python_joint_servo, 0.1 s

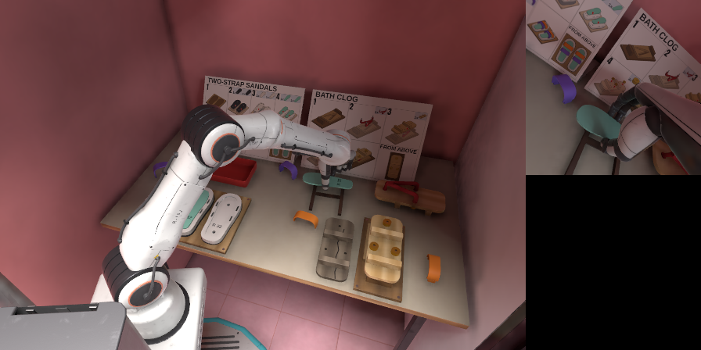R joints 56 35 90 37 35 -80, 528 -524 54, 2 -1 -100, 94 -35 2, 50, tips 22 30 176, 34 103 178, 9 101 178, -14 59 80, -31 59 73. Torso joints 460. Base. Camera -343 -293 902, 73 0 -68, -3 -100 -4
arm.servo_j([0.982, 0.619, 1.568, 0.643, 0.611, -1.394])
arm.gripper.move(0.050)
arm.move_thumb(0.022, 0.030, 0.176)
arm.move_index(0.034, 0.103, 0.178)
arm.move_middle(0.009, 0.101, 0.178)
arm.move_ring(-0.014, 0.059, 0.080)
arm.move_little(-0.031, 0.059, 0.073)
torso.move(0.460)
base.move(0.000, 0.000, 0.000)

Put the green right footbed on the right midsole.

arm.servo_j([0.935, 0.490, 1.738, 0.613, 0.459, -1.159])
arm.gripper.move(0.036)
arm.move_thumb(0.023, 0.041, 0.175)
arm.move_index(0.033, 0.097, 0.177)
arm.move_middle(0.009, 0.096, 0.177)
arm.move_ring(-0.014, 0.060, 0.080)
arm.move_little(-0.030, 0.059, 0.072)
